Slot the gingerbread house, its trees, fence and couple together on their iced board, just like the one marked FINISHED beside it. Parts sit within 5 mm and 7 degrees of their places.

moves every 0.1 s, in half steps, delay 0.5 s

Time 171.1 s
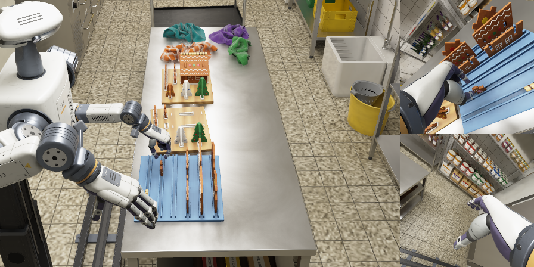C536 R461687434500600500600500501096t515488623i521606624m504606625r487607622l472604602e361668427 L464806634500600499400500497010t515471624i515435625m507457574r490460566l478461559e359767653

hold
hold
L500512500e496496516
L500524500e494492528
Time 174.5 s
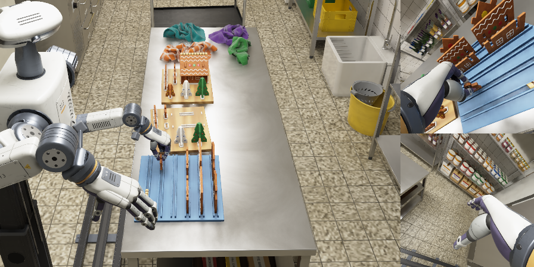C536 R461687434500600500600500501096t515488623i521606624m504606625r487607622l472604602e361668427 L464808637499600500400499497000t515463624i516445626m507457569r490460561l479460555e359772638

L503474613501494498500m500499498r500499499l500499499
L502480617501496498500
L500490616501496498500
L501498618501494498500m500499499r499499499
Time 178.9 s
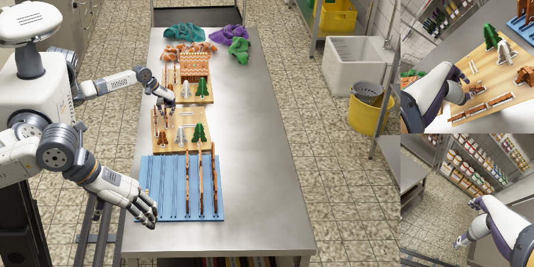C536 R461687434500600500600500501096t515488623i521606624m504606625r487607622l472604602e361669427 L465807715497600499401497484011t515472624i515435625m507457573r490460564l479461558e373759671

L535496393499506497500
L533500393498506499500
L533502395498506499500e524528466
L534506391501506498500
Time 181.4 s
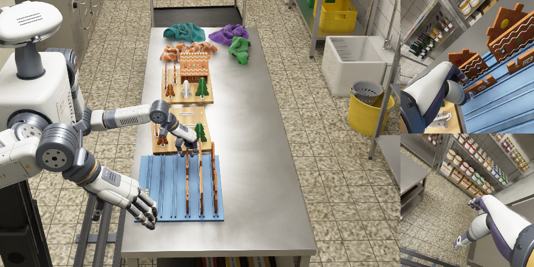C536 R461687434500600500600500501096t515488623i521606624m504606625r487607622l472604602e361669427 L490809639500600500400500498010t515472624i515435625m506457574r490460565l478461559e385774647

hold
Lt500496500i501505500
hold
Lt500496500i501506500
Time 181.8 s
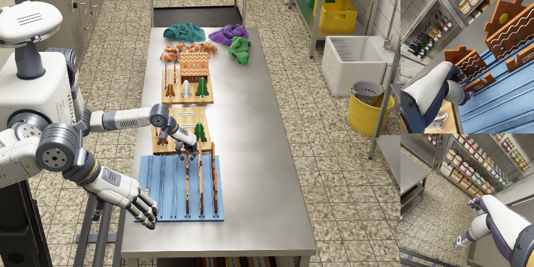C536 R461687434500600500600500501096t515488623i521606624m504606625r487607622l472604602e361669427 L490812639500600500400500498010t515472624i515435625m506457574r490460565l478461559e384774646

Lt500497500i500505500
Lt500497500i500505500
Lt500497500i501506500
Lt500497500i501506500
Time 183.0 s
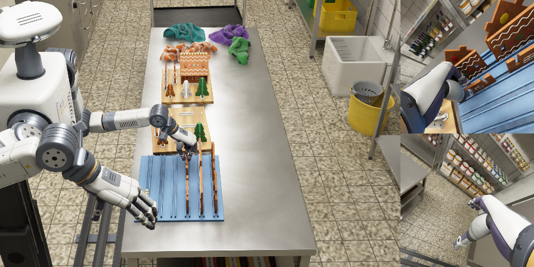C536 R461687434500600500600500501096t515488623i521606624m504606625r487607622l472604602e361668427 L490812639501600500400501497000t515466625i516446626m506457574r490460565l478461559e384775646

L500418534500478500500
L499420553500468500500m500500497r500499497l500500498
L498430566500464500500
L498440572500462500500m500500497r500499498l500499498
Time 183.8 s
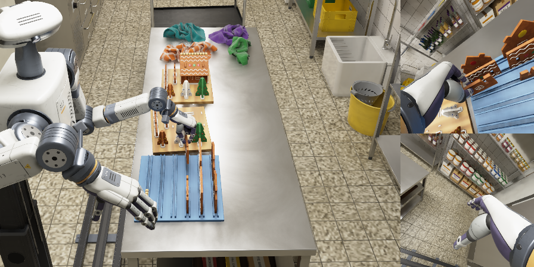C536 R461687434500600500600500501096t515488623i521606624m504606625r487607622l472604602e361668427 L489793646501600500402501483000t515464624i516446626m506457567r490460559l479460554e388774649

L499472590500462500500
L499476592500462500500t502491497m500499499r499499499
L497482595502460501500
L498486594502460501500
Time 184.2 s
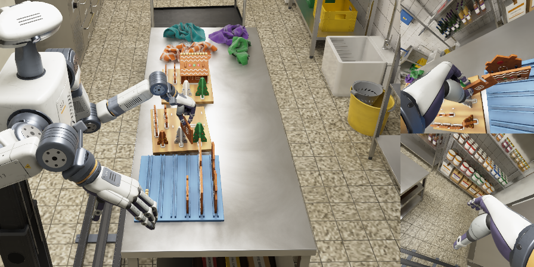C536 R461687434500600500600500501096t515488623i521606624m504606625r487607622l472604602e361669427 L489782662501600500410501456000t515464624i516446626m506457564r490459557l478459552e393772651

L498492594501462498500
L497496595501462498500
L498504594502462501500
L499510592502460501500
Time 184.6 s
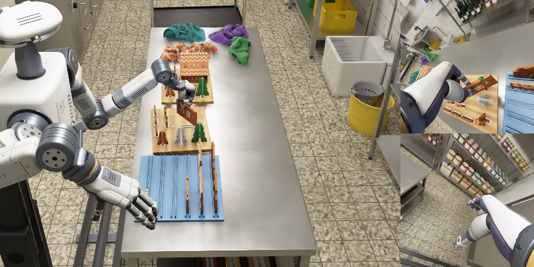C536 R461687434500600500600500501096t515488623i521606624m504606625r487607622l472604602e361669427 L489775681501600500425501433000t515464624i516446626m506455563r490458556l478458551e399770654

L498518594503460499500
L497526591503462499500
L499538585503462499500
L498546581501460498500
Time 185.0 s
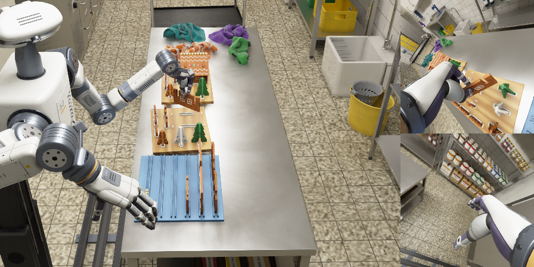C536 R461687434500600500600500501096t515488623i521606624m504606625r487607622l472604602e361669427 L488774701501600500447501415000t515464624i516446626m506455562r490458556l478458551e405766658

L498560570500462500500
L498570559502462501500
L500576543502468501500
L502574529503476499500
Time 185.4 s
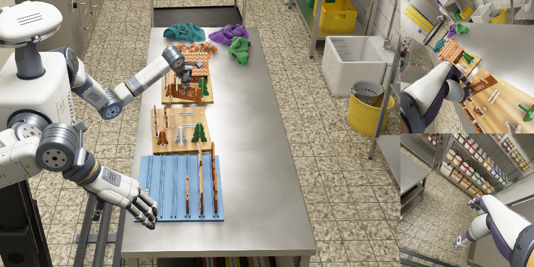C536 R461687434500600500600500501096t515488623i521606624m504606625r487607622l472604602e361669427 L487777720501600501473502404000t515464624i516446626m506455562r490458556l478458551e412762661

L501564515503484499500
L500552506
L500528500
L501510498500500500500
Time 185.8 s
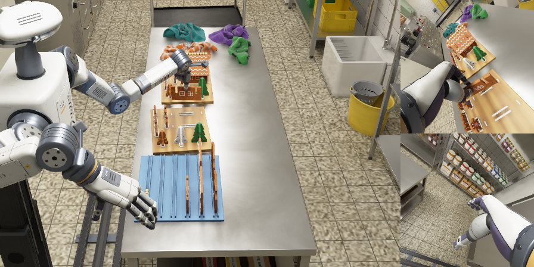C536 R461687434500600500600500501096t515488623i521606624m504606625r487607622l472604602e361669427 L487789735500600501501501400000t515464624i516446626m506455562r490458556l478458551e419758663

hold
hold
L499508502499500502500
L499518502499498504500
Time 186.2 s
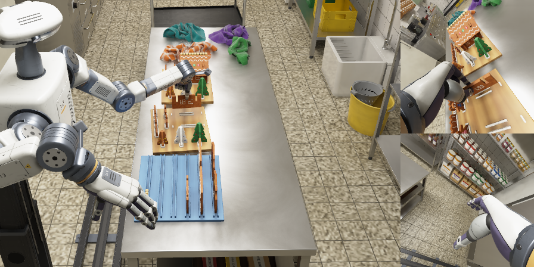C536 R461687434500600500600500501096t515488623i521606624m504606625r487607622l472604602e361669427 L487803740501600502514502401000t515464624i516446626m506455562r490458556l478458551e423755663

L499524502
L502524501
L500520500
L500514500
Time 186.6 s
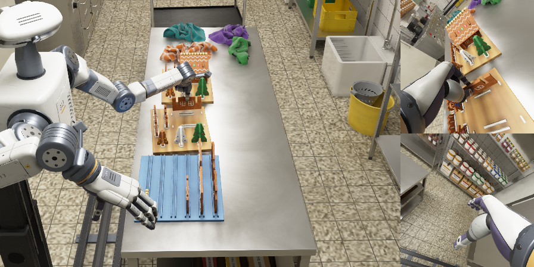C536 R461687434500600500600500501096t515488623i521606624m504606625r487607622l472604602e361668427 L487804739501600502514502401000t515464624i516446626m506455562r490458556l478458551e424755662

L499510497
L502506494
hold
L501502498
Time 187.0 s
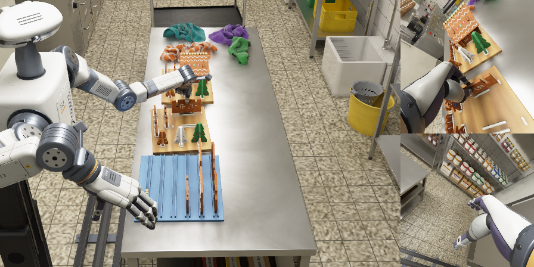C536 R461687434500600500600500501096t515488623i521606624m504606625r487607622l472604602e361669427 L487809740499600502515502401000t515464624i516446626m506455562r490458556l478458551e425754663

L499502502
L499504502
hold
hold
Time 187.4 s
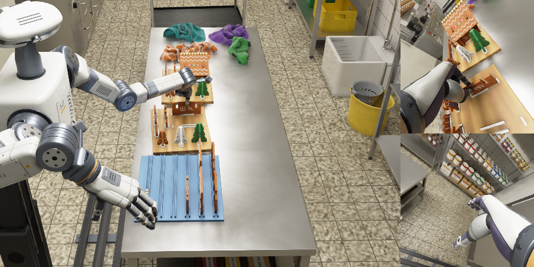C536 R461687434500600500600500501096t515488623i521606624m504606625r487607622l472604602e361668427 L487811739499600502515502401000t515464624i516446626m506455562r490458556l478458551e425754662

Lt502493498i501508497
Lt500498499i500503499
Lt500501500i500499500
Lt500503500i500497500
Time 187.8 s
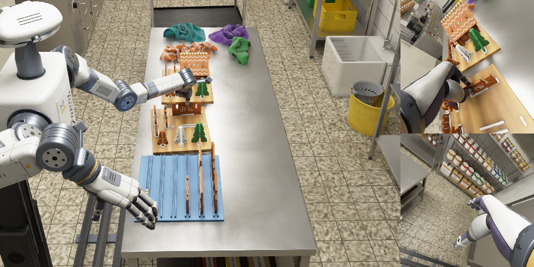C536 R461687434500600500600500501096t515488623i521606624m504606625r487607622l472604602e361668427 L487812739499600502515502401000t515464624i516446626m506455562r490458556l478458551e426754662

Lt500505500i499495500
Lt500509500i499489499m500501505r500500503l501502502
Lt500505501i499492500m500501504r500501504l500501503
Lt500501501m500501507r500502507l501502506
L500496500m500500504r500500504
L500476500t500499500m500499504r500500504l500500503
L499454497498502499500m500499503l500500502
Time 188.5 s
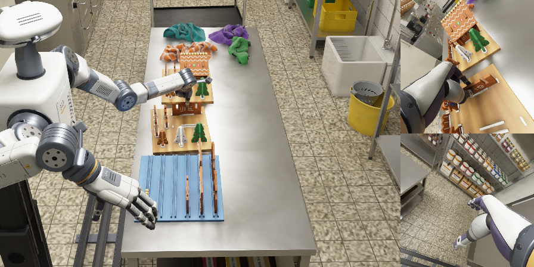C536 R461687434500600500600500501096t515488623i521606624m504606625r487607622l472604602e361669427 L487812739499600502515502401003t515467624i516443626m506455562r490458556l478458551e426754662

L500430483498506499500r500500502
L502420462500512500500m500500502
L503426432499522502500r500501501l501500501
L502442406499530502500r500501501e454540474
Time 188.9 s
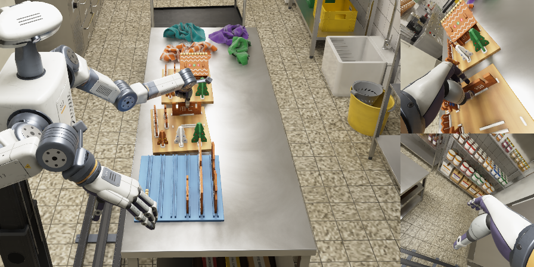C536 R461687434500600500600500501096t515488623i521606624m504606625r487607622l472604602e361668427 L487811739499600502515502401011t515472625i515435626m506456569r490459562l479461557e426754662

L503460394499536502500m500501501
L503472387500540500500
L503482387498540499500m500501501
L502488385497540501500
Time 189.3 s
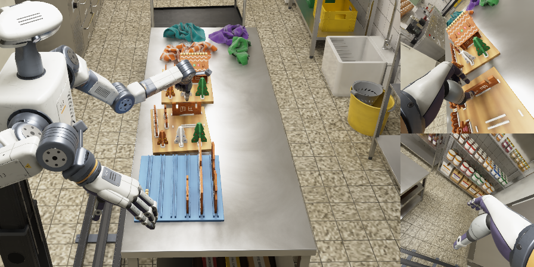C536 R461687434500600500600500501096t515488623i521606624m504606625r487607622l472604602e361668427 L487799736499600501510501401011t515471625i515435626m507455572r490459565l478461559e422757661

L504494386497540501500
L504498386497540501500e461522474
L504502386498540499500
L502502385500540500500
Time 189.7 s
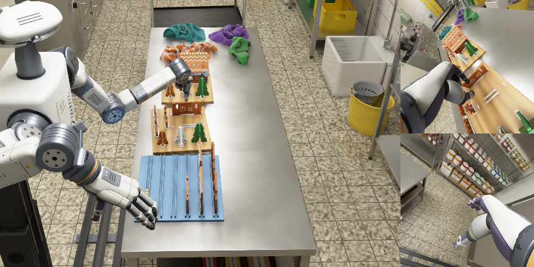C536 R461687434500600500600500501096t515488623i521606624m504606625r487607622l472604602e361668427 L488788712500600502482502402011t515471625i515435626m507456573r490460566l479461560e410768653

L503506383500540500500
L502508385497540501500
L505510384497542501500
L503510387498540499500e479508483
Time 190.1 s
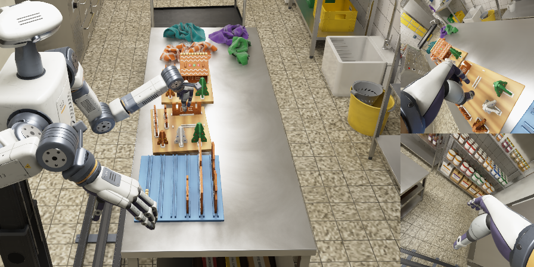C536 R461687434500600500600500501096t515488623i521606624m504606625r487607622l472604602e361668427 L488787691499600501458501409010t515471625i515435626m507457574r490460566l479461560e404771648

L503514387498540499500
L502516389498538499500
L501518387497540501500
L501518387499540502500
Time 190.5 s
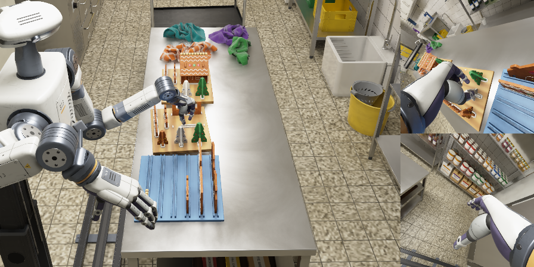C536 R461687434500600500600500501096t515488623i521606624m504606625r487607622l472604602e361668427 L489788667500600501434501425010t515471625i515435626m507457574r490460566l479461560e398775642

L504520386500540500500
L503524387498540499500
L502528389498540499500e503502493
L503530394498536499500e510498506
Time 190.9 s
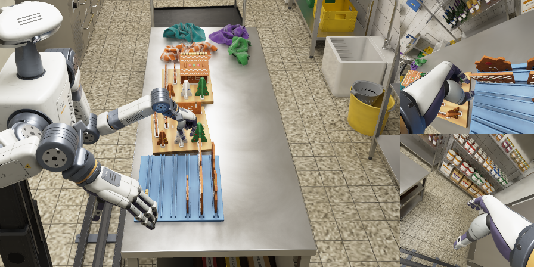C536 R461687434500600500600500501096t515488623i521606624m504606625r487607622l472604602e361668427 L490790643500600501415501447010t515471625i515435626m507457574r490460566l479461560e393777638

L503532405498530499500e516496508
L501534421497520501500e513500494
L502532441498512499500e507502488
L500528461500506500500e505500498
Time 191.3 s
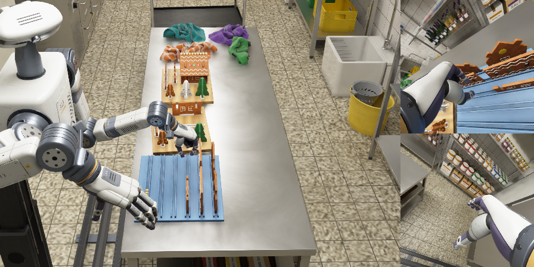C536 R461687434500600500600500501096t515488623i521606624m504606625r487607622l472604602e361668427 L490794619500600501404500474010t515471625i515435626m507457574r490460566l479461560e393778633

L500518483500502500500e502498505
L500508496
hold
hold
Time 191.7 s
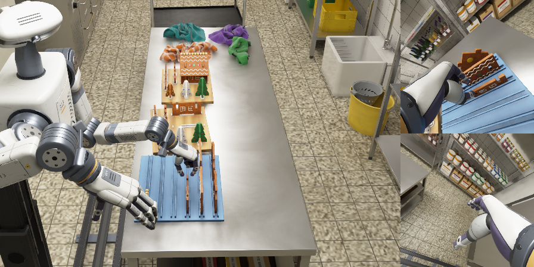C536 R461687434500600500600500501096t515488623i521606624m504606625r487607622l472604602e361668427 L490801599500600500400500495010t515471625i515435626m507457574r490460566l479461560e395778633

L500510500
L500522500
L500526500
L500524500
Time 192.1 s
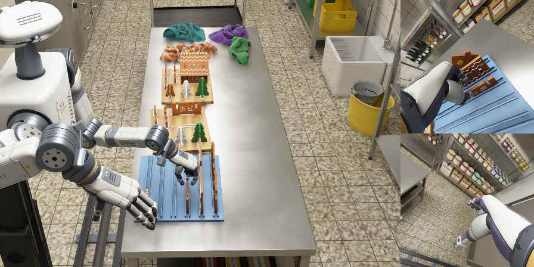C536 R461687434500600500600500501096t515488623i521606624m504606625r487607622l472604602e361668427 L491805594500600500400500498010t515471625i515435626m507457574r490460566l479461560e396778633

L500522500
L500516500
L500508500
hold
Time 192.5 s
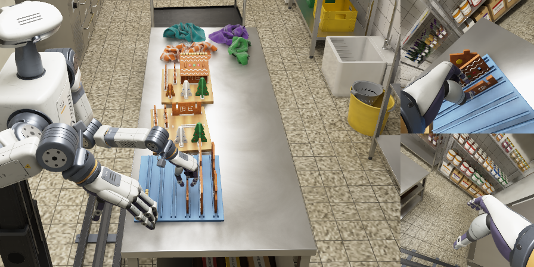C536 R461687434500600500600500501096t515488623i521606624m504606625r487607622l472604602e361668427 L491808594500600500400500498010t515471625i515435626m507457574r490460566l479461560e395778633

hold
Lt500494500i500506500
hold
Li501506500
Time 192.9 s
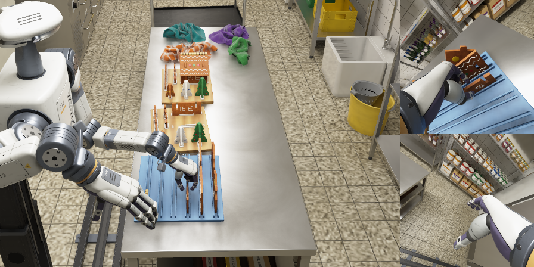C536 R461687434500600500600500501096t515488623i521606624m504606625r487607622l472604602e361668427 L491812594500600500400500498010t515471625i515435626m507457574r490460566l479461560e394778633

Lt500495500i501506500
Lt500495500i501506500
Lt500495500i501506500
Lt500498499i500504499
Lt500493497i501508497m500500499r500500499l500500499
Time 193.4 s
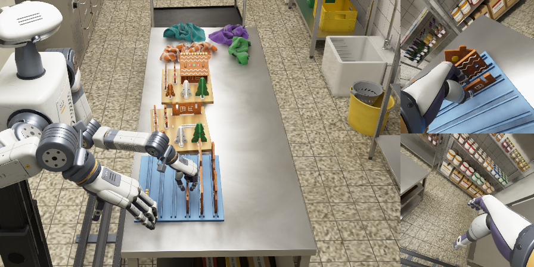C536 R461687434500600500600500501096t515488623i521606624m504606625r487607622l472604602e361668427 L491812594500600500400500498004t515467625i515439626m507457574r490460566l479461560e394778633

Lt501489496i502511495m500500497r500500497l500500497
Lt501487495i502511495l501500497
L500498500t501487496i502512496m500500497r500500497
L500482500i502512496m500500497r500500497l501499498
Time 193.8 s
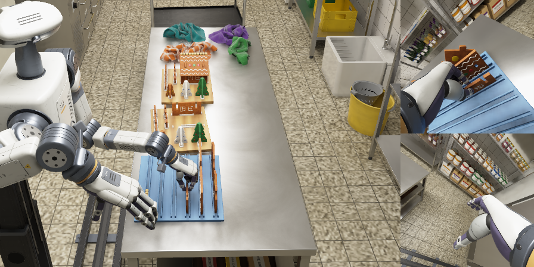C536 R461687434500600500600500501096t515488623i521606624m504606625r487607622l472604602e361668427 L491812594500600500400500498000t515464625i516444627m507457574r490460566l479461560e394778633

L499462502500498500500m500500497l500500498
L501440509500496500500m500500497r500500497l500500498
L500426522500492500500m500500497l500500498
L500418545500480500500m500500497r500499497l500499498
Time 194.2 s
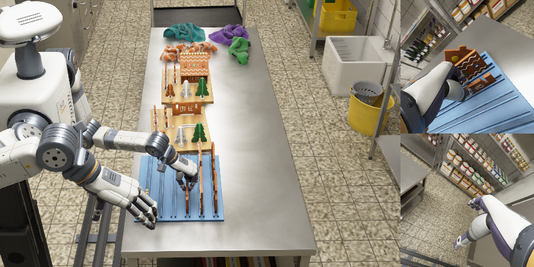C536 R461687434500600500600500501096t515488623i521606624m504606625r487607622l472604602e361668427 L491812594500600500400500498000t515463624i516445625m507457571r490460563l479461557e394778633

L500420566500470500500
L500428582500464500500m500500497r500499498l500499498
L499438590500460500500
L499450596502460501500e514494518
